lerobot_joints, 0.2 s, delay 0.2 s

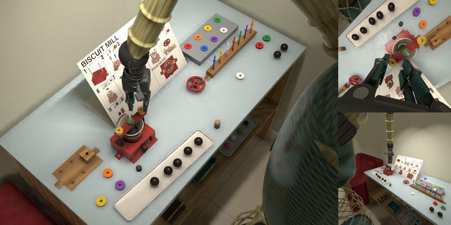R joints 133 -8 19 111 -22 -23 99, 672 -12 1002, 0 1 -100, 87 49 0, 34. Torso joints 791. Base. Camera 146 552 2062, 33 -46 -83, -81 -58 0
{"j1.pos": 133.2, "j2.pos": -7.7, "j3.pos": 18.7, "j4.pos": 111.1, "j5.pos": -22.3, "j6.pos": -22.8, "j7.pos": 99.4, "grip.pos": 31, "t1.pos": 791.5, "forward.pos": 0.0, "left.pos": 0.0, "turn_left.pos": 0.0}

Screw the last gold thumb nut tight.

{"j1.pos": 132.2, "j2.pos": -6.7, "j3.pos": 21.9, "j4.pos": 109.6, "j5.pos": -28.3, "j6.pos": -25.4, "j7.pos": 88.8, "grip.pos": 31, "t1.pos": 792.2, "forward.pos": 0.0, "left.pos": 0.0, "turn_left.pos": 0.0}
